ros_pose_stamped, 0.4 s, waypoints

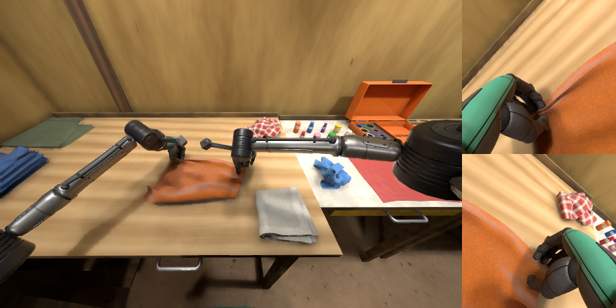R 567 -32 837, 1 0 -100, 98 -18 1, 27, tips 15 27 124, 21 69 125, 4 69 125, -12 68 122, -28 69 109. L 611 209 835, 1 0 -100, -98 17 -1, 12, tips 16 -36 122, 21 -61 124, 4 -65 124, -13 -61 122, -28 -63 109. Base. Head 0 32. Camera 164 0 1262, 75 0 -66, 0 -100 0
right_pose: {position: {x: 0.5666, y: -0.0315, z: 0.8369}, orientation: {x: 0.767, y: 0.641, z: 0.001, w: 0.003}}
right_gripper: {position: 0.0267}
right_thumb: {thumb_x: 0.0152, thumb_y: 0.0271, thumb_z: 0.1242}
right_index: {index_x: 0.0210, index_y: 0.0688, index_z: 0.1254}
right_middle: {middle_x: 0.0039, middle_y: 0.0689, middle_z: 0.1252}
right_ring: {ring_x: -0.0125, ring_y: 0.0678, ring_z: 0.1217}
right_little: {little_x: -0.0279, little_y: 0.0693, little_z: 0.1092}
left_pose: {position: {x: 0.6108, y: 0.2085, z: 0.8352}, orientation: {x: -0.643, y: 0.766, z: -0.001, w: 0.004}}
left_gripper: {position: 0.0120}
left_thumb: {thumb_x: 0.0160, thumb_y: -0.0359, thumb_z: 0.1217}
left_index: {index_x: 0.0210, index_y: -0.0612, index_z: 0.1240}
left_middle: {middle_x: 0.0041, middle_y: -0.0647, middle_z: 0.1239}
left_ring: {ring_x: -0.0129, ring_y: -0.0613, ring_z: 0.1220}
left_little: {little_x: -0.0275, little_y: -0.0635, little_z: 0.1093}
base: {forward: 0.0000, left: 0.0000, turn_left: 0.000}
head: {pan: 0.001, tilt: 0.551}

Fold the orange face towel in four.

right_pose: {position: {x: 0.5622, y: -0.0302, z: 0.8339}, orientation: {x: 0.767, y: 0.641, z: 0.000, w: 0.002}}
right_gripper: {position: 0.0000}
right_thumb: {thumb_x: 0.0189, thumb_y: 0.0613, thumb_z: 0.1114}
right_index: {index_x: 0.0200, index_y: 0.0504, index_z: 0.1204}
right_middle: {middle_x: 0.0039, middle_y: 0.0589, middle_z: 0.1222}
right_ring: {ring_x: -0.0124, ring_y: 0.0628, ring_z: 0.1217}
right_little: {little_x: -0.0279, little_y: 0.0654, little_z: 0.1092}
left_pose: {position: {x: 0.6047, y: 0.2099, z: 0.8306}, orientation: {x: -0.643, y: 0.766, z: 0.004, w: 0.001}}
left_gripper: {position: 0.0000}
left_thumb: {thumb_x: 0.0166, thumb_y: -0.0464, thumb_z: 0.1196}
left_index: {index_x: 0.0210, index_y: -0.0529, index_z: 0.1228}
left_middle: {middle_x: 0.0041, middle_y: -0.0595, middle_z: 0.1243}
left_ring: {ring_x: -0.0129, ring_y: -0.0576, ring_z: 0.1220}
left_little: {little_x: -0.0275, little_y: -0.0604, little_z: 0.1093}
base: {forward: 0.0001, left: -0.0002, turn_left: 0.000}
head: {pan: 0.000, tilt: 0.553}
